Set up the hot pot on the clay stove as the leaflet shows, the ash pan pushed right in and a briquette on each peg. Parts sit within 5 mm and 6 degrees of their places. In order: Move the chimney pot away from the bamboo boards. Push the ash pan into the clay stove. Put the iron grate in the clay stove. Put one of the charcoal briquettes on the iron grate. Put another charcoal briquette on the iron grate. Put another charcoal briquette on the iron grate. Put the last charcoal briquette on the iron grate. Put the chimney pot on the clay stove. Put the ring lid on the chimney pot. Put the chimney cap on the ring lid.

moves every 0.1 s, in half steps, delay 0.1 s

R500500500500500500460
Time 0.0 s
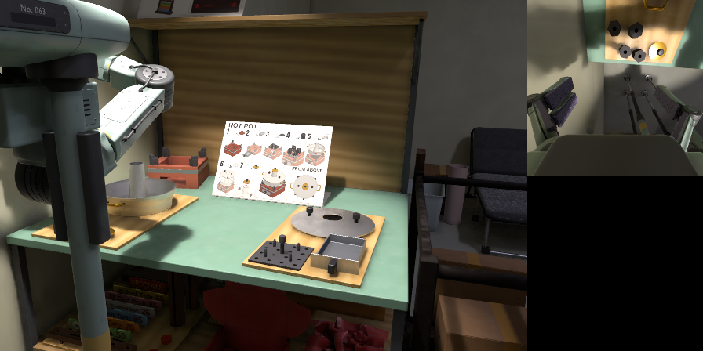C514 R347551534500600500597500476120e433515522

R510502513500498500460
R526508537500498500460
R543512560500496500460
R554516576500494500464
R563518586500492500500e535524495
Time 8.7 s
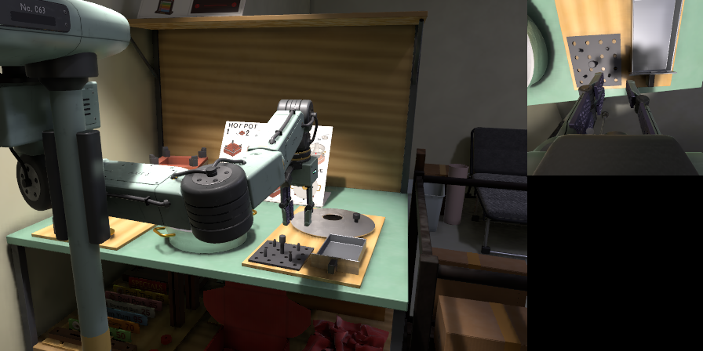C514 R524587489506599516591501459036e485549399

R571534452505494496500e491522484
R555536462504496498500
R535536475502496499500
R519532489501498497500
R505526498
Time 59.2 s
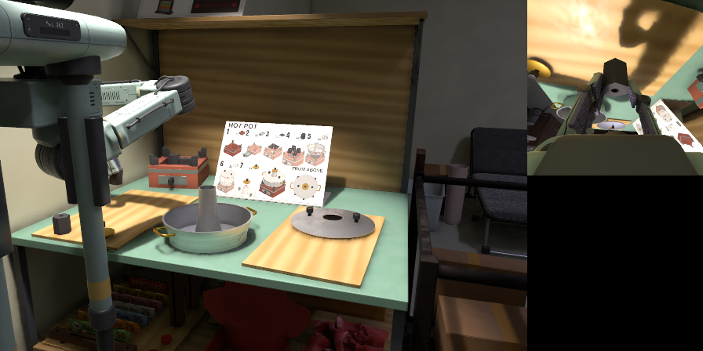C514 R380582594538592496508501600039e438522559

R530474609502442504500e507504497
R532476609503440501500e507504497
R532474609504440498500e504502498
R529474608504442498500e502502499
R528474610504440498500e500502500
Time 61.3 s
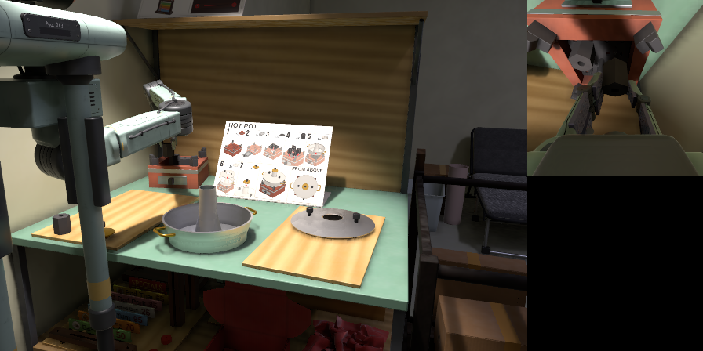C514 R403577678504587550400500507039e437538565

R503530501
R504546500503502501500
R502552499
R500548500
R500536500e504510498
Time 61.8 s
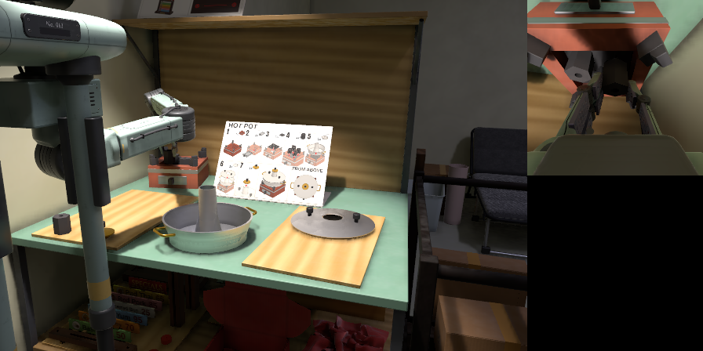C514 R404586678504586551400500508039e439543565

R500524500
R500514500
hold
hold
R500500500500500500510
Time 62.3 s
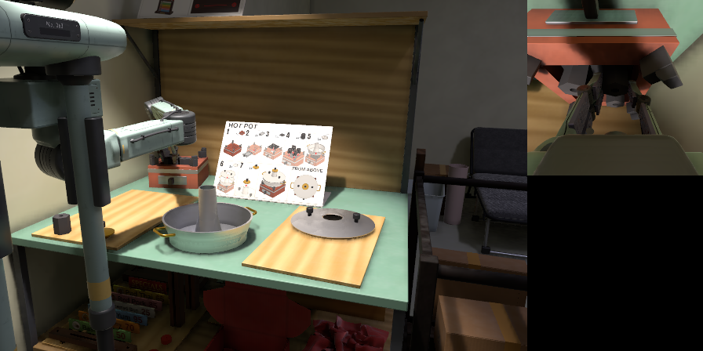C514 R404592678504586551400500508039e439545565

hold
hold
hold
hold
hold
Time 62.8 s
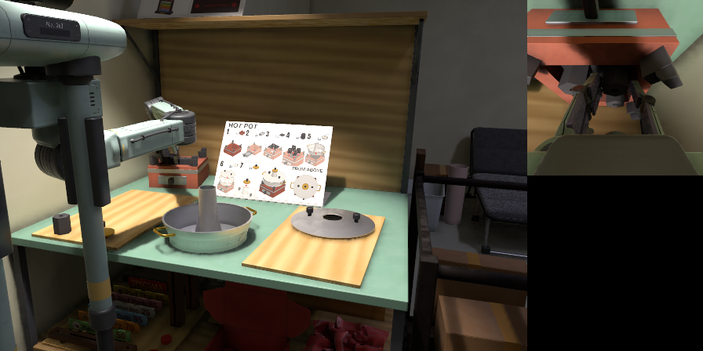C514 R404592678504586551400500508049e439545565

R500472500
R498440496498500501500
R495414485496498500500
R490416467492498502500
R479446435485498500500e513460485
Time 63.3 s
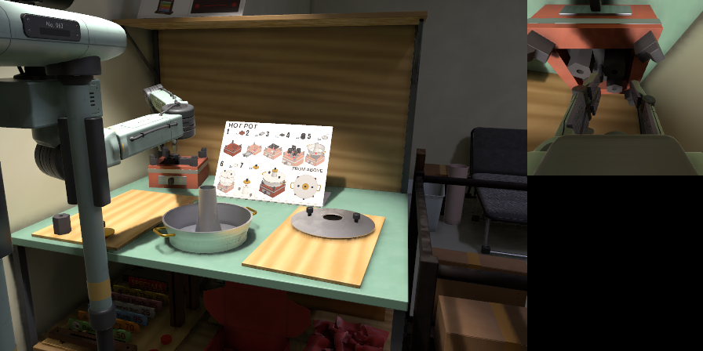C514 R403579676503587549400500507049e438540565

R468480407477498502500e523470478
R464504393474496501500e526484479
R465512389472496502500e526490479
R465512389472496502500e521496484
R465512389471496500500e518498485
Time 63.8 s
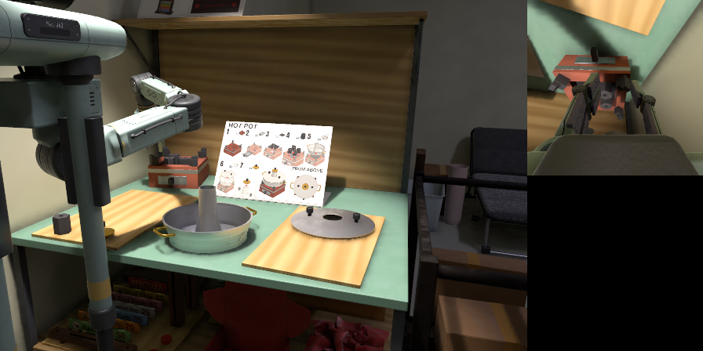C514 R394575650501595531400499505049e444534559

R464514391470496501500e514496487
R463514389470496501500e511498491
R465514389470496501500e511500491
R465514390471496500500e508504494
R462514388471496500500e508506494
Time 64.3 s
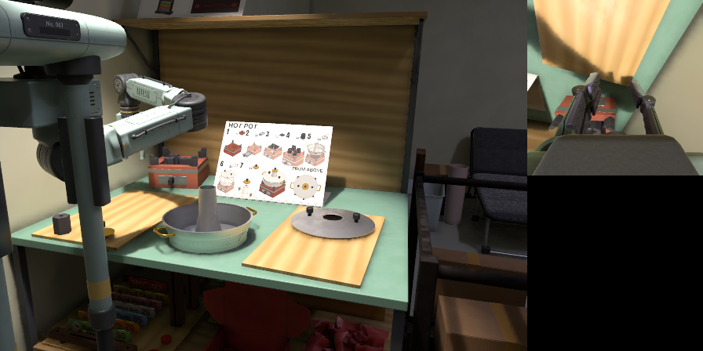C514 R385578621500600507400500501049e449533555

R462514388471496500500e505500496
R465512389470496501500e501480493
R465512389470498501500e499476494
R465512389471498500500e499492498
R462512388471496500500e497504503
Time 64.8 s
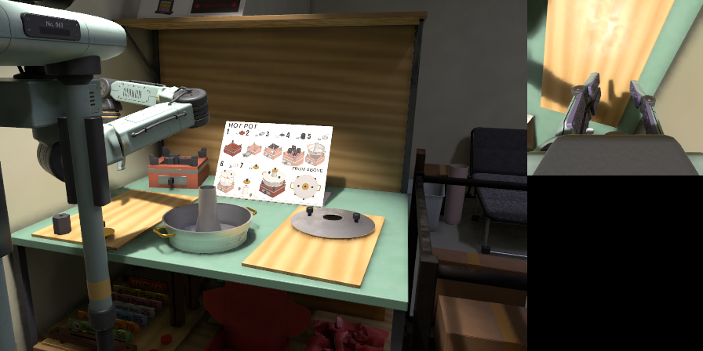C514 R375581591500598482400500498049e450530553

R464512391471496500500e493512510
R463512389471496500500e492516512
R463512389471496500500e489516514
R464512387471496498500e486518517
R465514390472498497500e482518519
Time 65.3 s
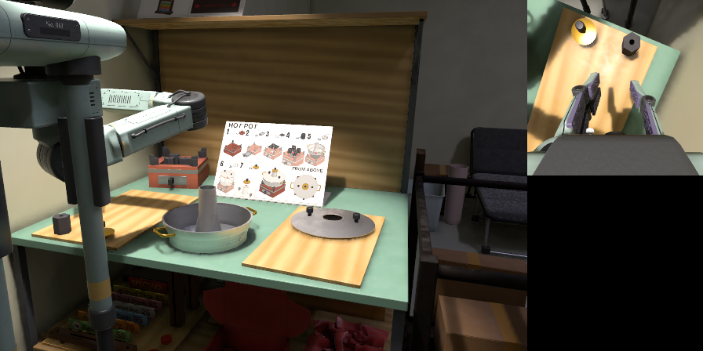C514 R365584561502591459400500494049e449532555

R468518400473498499500e482522519
R472526418478498501500e484528518
R480532441485498500500e490530516
R490530469491500500500e493524510
R497526488e495516504
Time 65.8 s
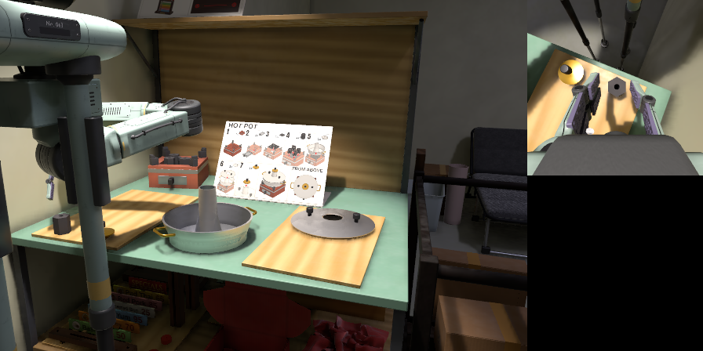C514 R358590540505582444400500492049e444537560

R499516498
hold
hold
hold
R498522501
R496542502
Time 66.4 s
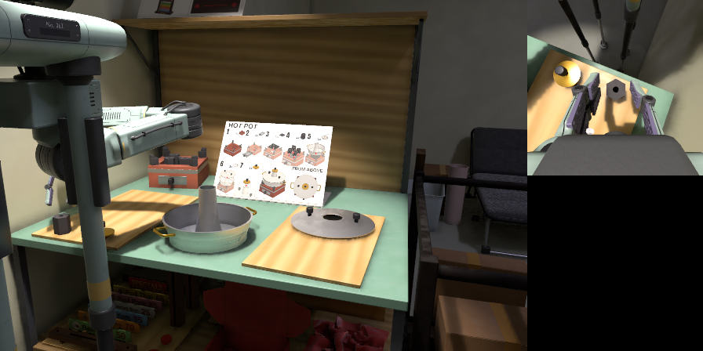C514 R357593540504582443400500492049e444540561

R496546502e498520505
R498534501500500500479
R500520500
R500510500
hold
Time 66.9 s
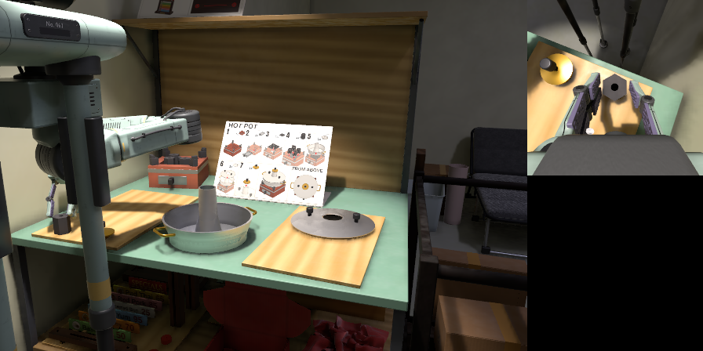C514 R357602540504582442400500492044e443545562

hold
hold
hold
R502482505500504500500
R507462515500510500500
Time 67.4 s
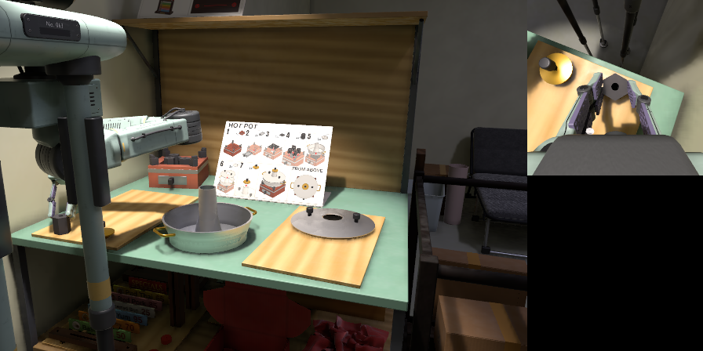C514 R357603540504582442400500492039e443545562

R516456539500524500500e535474471
R525460565500540500500e549478458
R534468584500552500500e556484448
R535476587500554500500e551486448
R534480590500558500500e544488451
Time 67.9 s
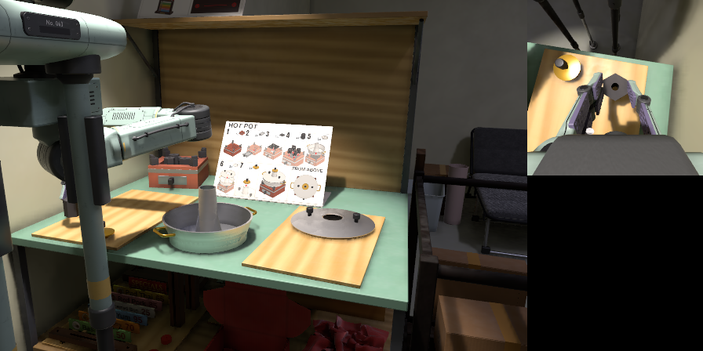C514 R362593553488582444402500520039e453540553

R534480590500556500500e533490461
R535482592500556500500e531490462
R535482592500556500500e524490467
R537482591502558499500e518488472
R534482590502556499500e515488475
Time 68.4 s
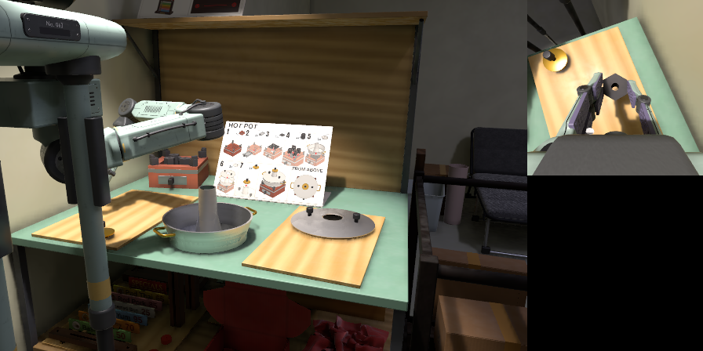C514 R372588578461581457426500567039e462537542

R535482592500556500500e511484480
R535482592500556500500e508484483
R538480593502558499500e508484483
R537482591502558499500e505484487
R537482591500556500500e500480491
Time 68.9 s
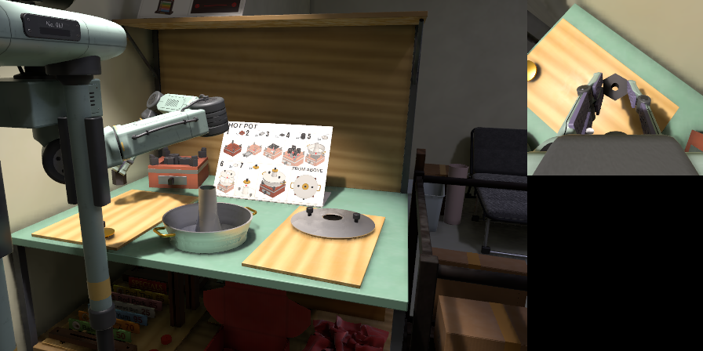C514 R382583602445582483470500596039e465533537

R539482594500558500500e496476495
R537482595502558499500e493474499
R536480593502558499500e490472502
R536482593502558499500e485470507
R537482591502556499500e485482511
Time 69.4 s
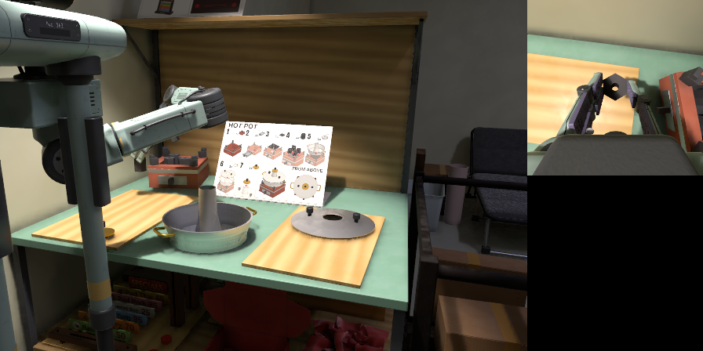C514 R393578627444582513523501597039e463527537

R537482591502556499500e484492518
R538482593502558499500e477480522
R538484593502558499500e472480526
R537484591502556499500e468488532
R538488593500558500500
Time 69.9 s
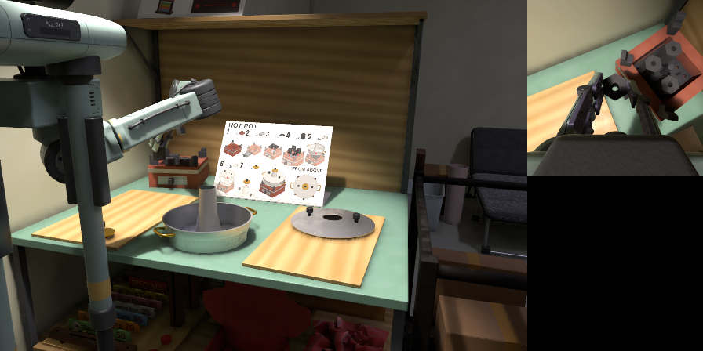C514 R404573652458582540569501572039e458523542

R538490593502558499500e455494547
R537494591501558497500
R537498591501558497500
R535500587502554499500
R533504582502552499500
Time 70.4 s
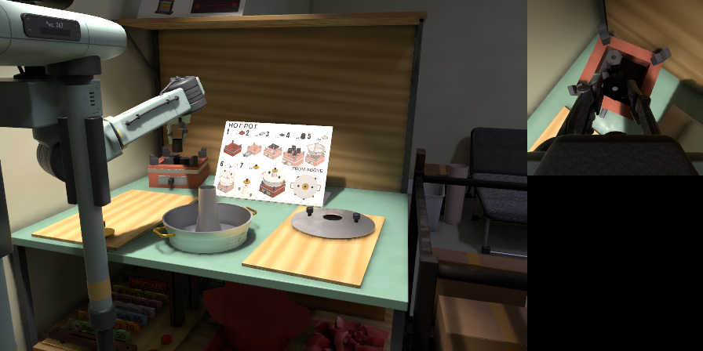C514 R415571677484582555596501527039e444522555

R529512568501544497500e422516555
R519518551501532497500e434518543
R509520529502518499500
R502522510
R498516501
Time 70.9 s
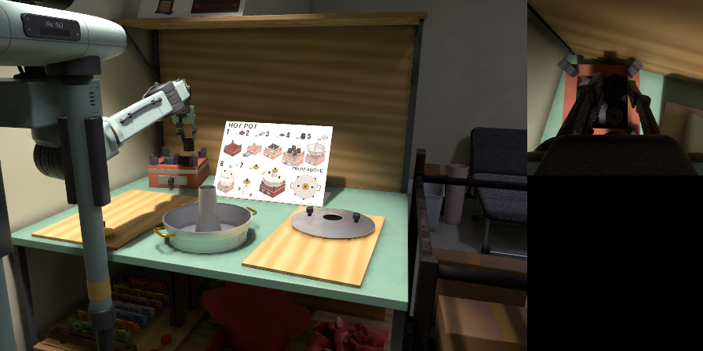C514 R422574692503582557600501493039e428527567

R497506499
R497502499499500498500
hold
hold
R498514501
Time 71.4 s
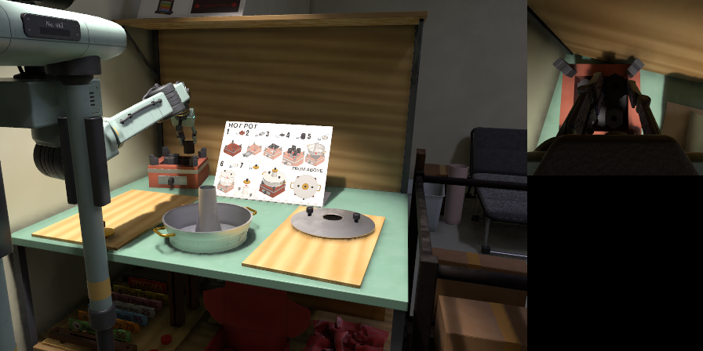C514 R422576693504582557600500492039e428527567

R498528501502500499500
R499544503
R501550502
R500548500
R500536500e504512500
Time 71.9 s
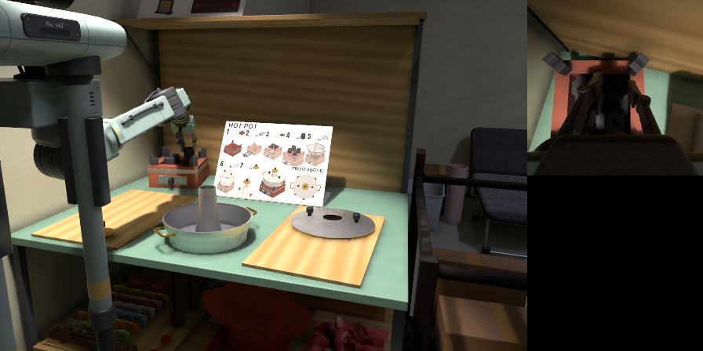C514 R422584693505582558600500492039e429531568

R501524497e501502502
R499514498
hold
hold
R500500500
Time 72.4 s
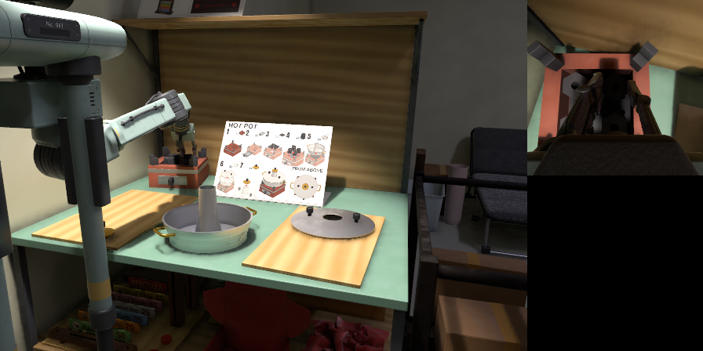C514 R422590693505581558600500492039e430533568

hold
R500500500500500500510
hold
hold
hold
hold
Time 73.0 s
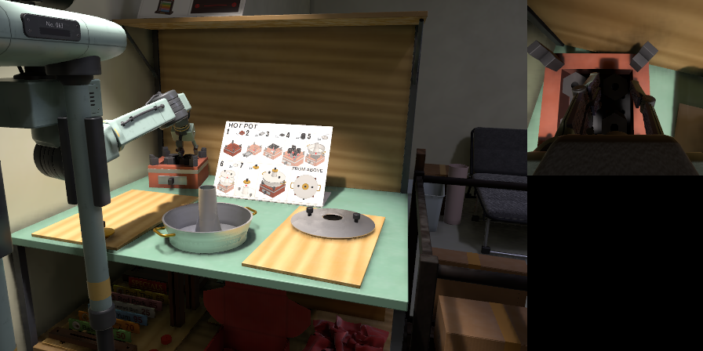C514 R422590693505581558600500492049e430533568

hold
R500472500
R500448500
R500456500e501496497
Re507520501
Re510530502
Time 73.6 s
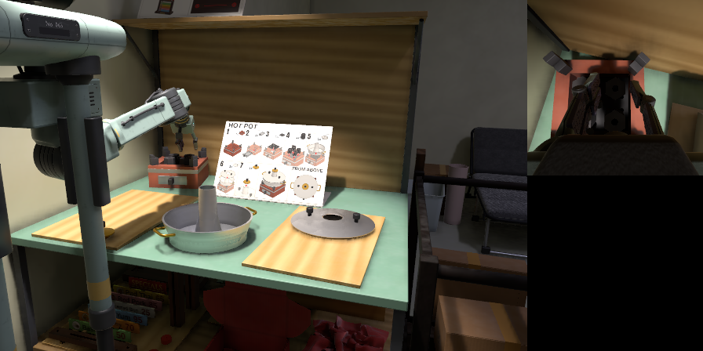C514 R421582693505581558600500493049e430531567

Re511534499
Re509534500
Re507540501
R502500499500500500525e504538505
R507486477500498500500e533520485
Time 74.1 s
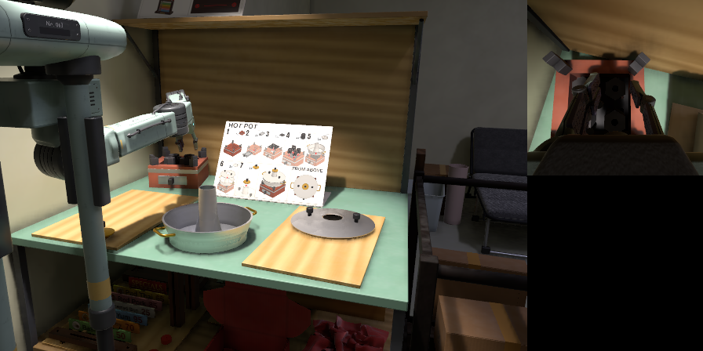C514 R421583693504582558600500493049e432540568

R516460444500496500500e571490454
R524450417500494500500
R527462400500490500500
R529480395498490501500e593490414
R531490389498490501500e587496407
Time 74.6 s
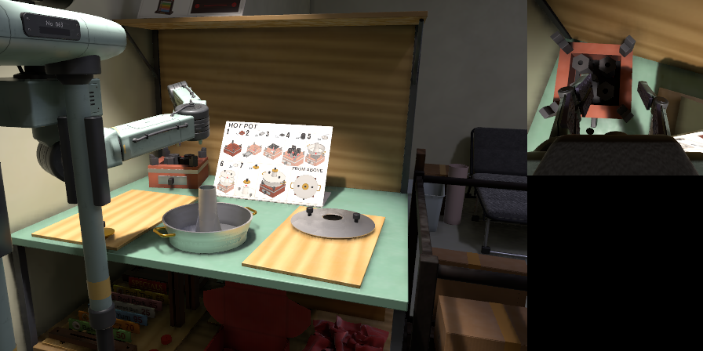C514 R427574674502581559600499498074e450540556

R528492388498488501500e578500405
R529496390496488502500e567502406
R528500388496490502500e559504403
R528500388496490502500e552508402
R528498388496488502500e546512398
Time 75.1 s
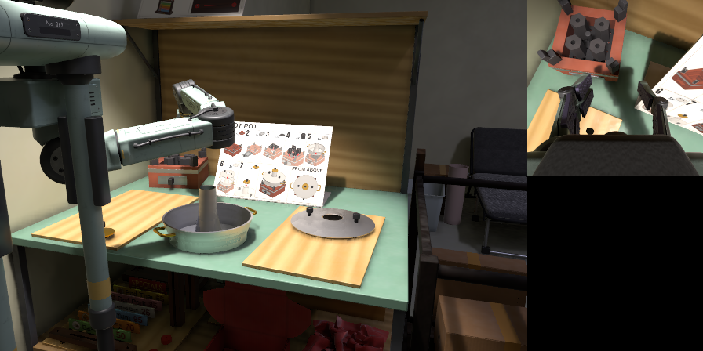C514 R434572645497581559600499507074e470540530

R530498387496488502500e538508395
R528500388496490502500e531512394
R528500388496490502500e523516393
R528498393498488501500e516518391
R529500390498488501500
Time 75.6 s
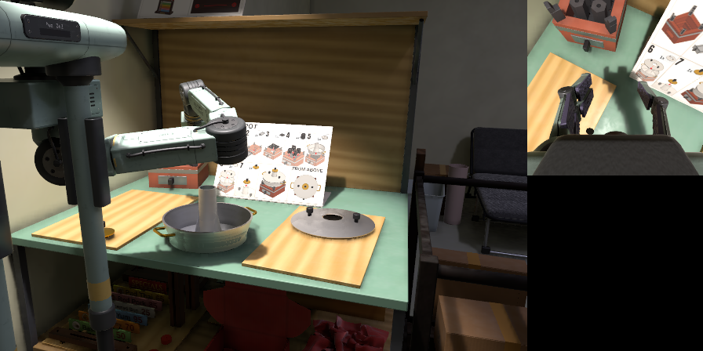C514 R442570615491581558599500516074e480543501

R527500391496490502500
R528498388496490502500
R528498388496488502500e488528391
R528500388496488502500e480526393
R527500391498490501500e472532401
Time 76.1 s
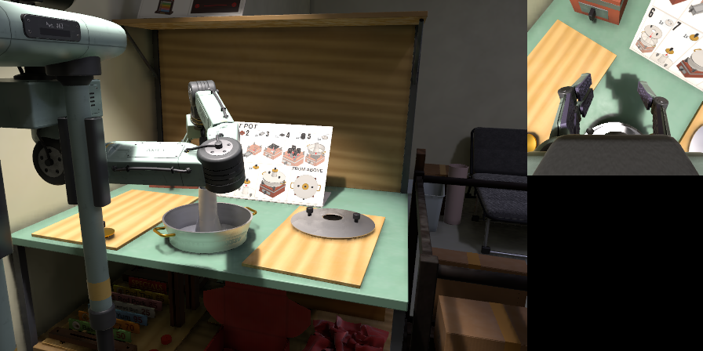C514 R450569585486581557597499525074e479551471

R528500388498490501500e465538399
R528498388496488502500e460536404
R528498388496488502500e456536413
R527500391496488502500e453536420
R525502396498490501500e450534428
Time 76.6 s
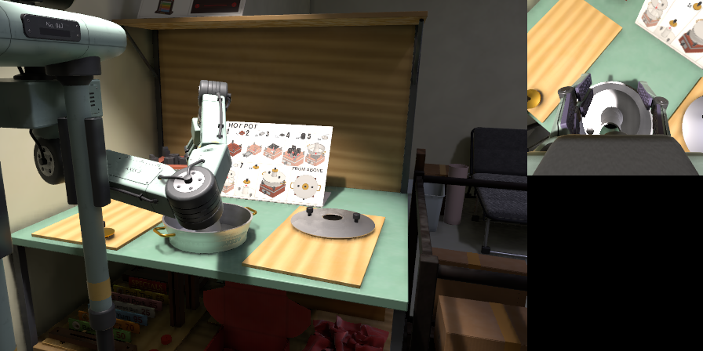C514 R458568556481581555594499534074e469562445

R523512410498490501500
R517524431e466556474
R508528459497494503500e481566502
R501530484e492550510
R499522498e498528510
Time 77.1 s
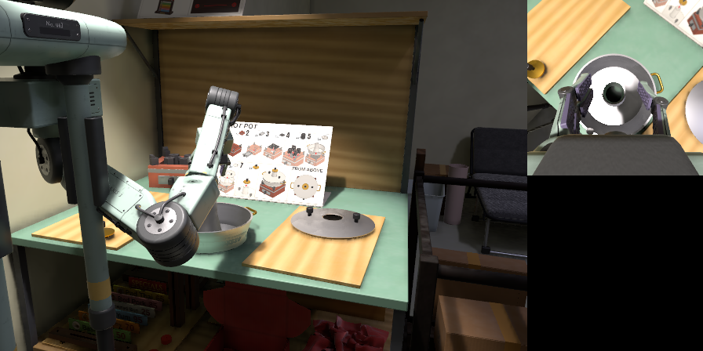C514 R463572537477581554592500540074e458576434

hold
hold
hold
R497514499499492498500
R497528497499484498500
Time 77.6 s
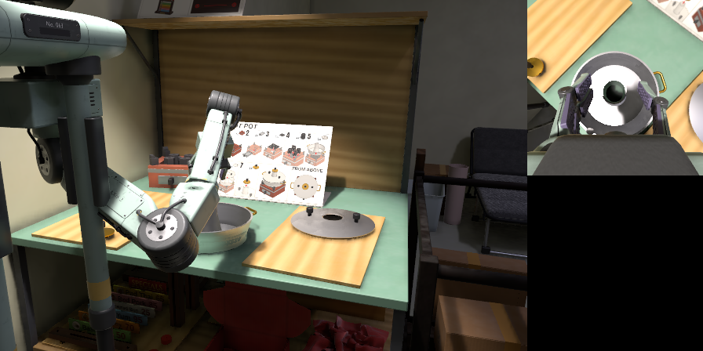C514 R462575537476582553591500541074e458579435

R497546499500486500500
R499556498500490500500e483550510
R499554498e479554512
R500540500499498498465e482548515
R500524500e491530513
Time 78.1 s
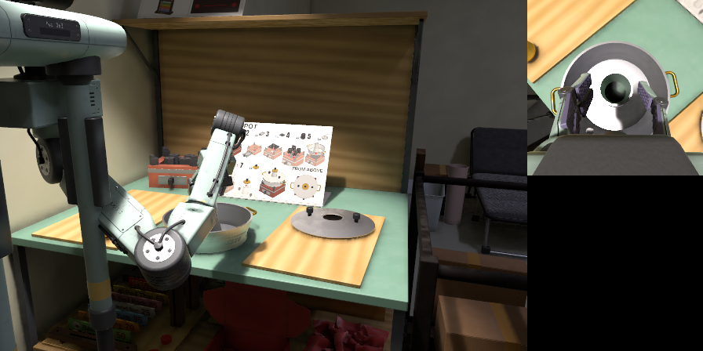C514 R462587537472582550587500549074e454590438

R500510500
hold
hold
hold
hold
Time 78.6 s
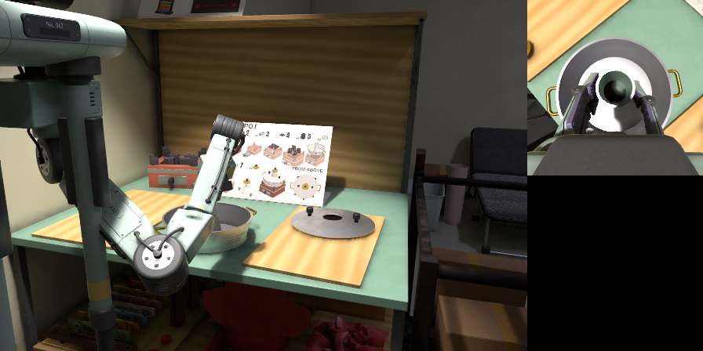C514 R462589537472582550587499549051e453594439

hold
hold
R500478500e510468489
R498454505e523438483
R491436524500506500500e538428500
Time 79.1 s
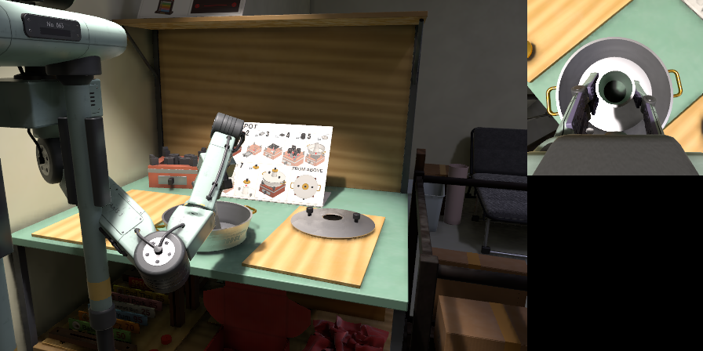C514 R462587537472582549587500550051e454592438

R483430550500510500500e549436526
R476434573501512502500e556436545
R473440585503512501500e555436554
R467444592502514499500
R468446594502516499500e551446582
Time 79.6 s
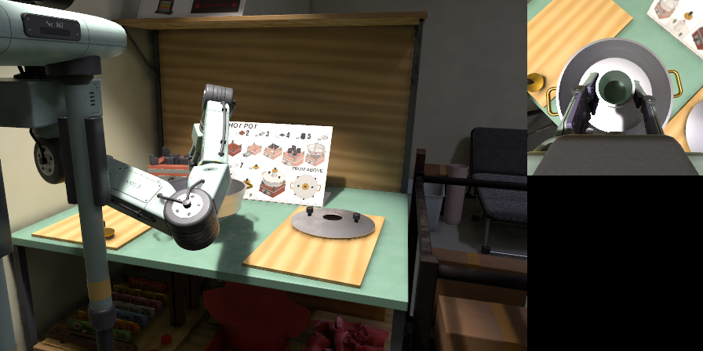C514 R456570554477583551591500541051e467573446

R469448591503516501500
R468448594503514501500
R468446594502514499500
R469448591502516499500
R469448591502516499500e512424585
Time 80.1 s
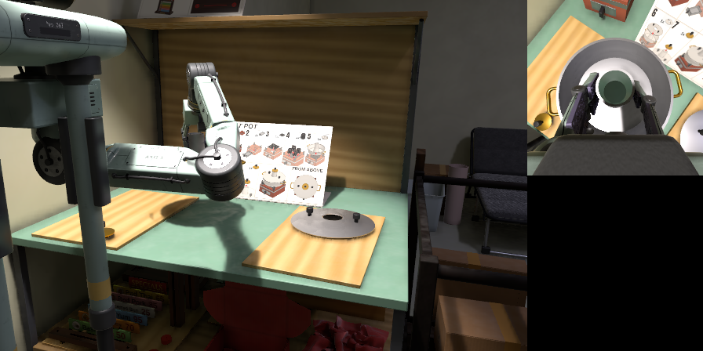C514 R448557580484583554596500527050e479555470

R471448590502514499500e504428586
R471448590502514499500e496430588
R471450590503516501500e488434589
R470446593502516499500e480432591
R470446593502516499500e473436589
